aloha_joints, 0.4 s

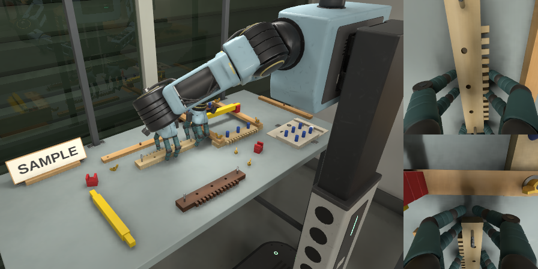R joints 55 -12 -83 48 -123 72 63, 448 120 18, 1 10 -99, -100 3 0, 8, tips 19 -15 127, 19 10 125, -19 28 131, -19 -23 130. L joints 43 50 -70 92 -120 74 34, 449 257 15, 0 -1 -100, 99 -12 0, 49, tips 19 36 131, 19 -29 131, -19 -28 131, -19 30 131. Torso joints 802. Base. Camera -348 774 641, 65 -56 -50, -65 -76 1
[0.758, 0.873, -1.226, 1.608, -2.088, 1.285, 0.599, 0.44, 0.019, 0.036, 0.131, 0.019, -0.029, 0.131, -0.019, -0.028, 0.131, -0.019, 0.030, 0.131, 0.951, -0.212, -1.447, 0.833, -2.152, 1.258, 1.093, 0.08, 0.019, -0.015, 0.127, 0.019, 0.010, 0.125, -0.019, 0.028, 0.131, -0.019, -0.023, 0.130, 0.802, 0.000, 0.000, 0.000]

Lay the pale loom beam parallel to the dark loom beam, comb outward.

[0.760, 0.870, -1.231, 1.610, -2.098, 1.291, 0.603, 0.42, 0.019, 0.035, 0.131, 0.019, -0.028, 0.131, -0.019, -0.028, 0.131, -0.019, 0.030, 0.131, 0.952, -0.211, -1.447, 0.836, -2.152, 1.259, 1.096, 0.08, 0.019, -0.017, 0.128, 0.019, 0.013, 0.127, -0.019, 0.010, 0.126, -0.019, -0.009, 0.126, 0.802, 0.000, 0.000, 0.000]
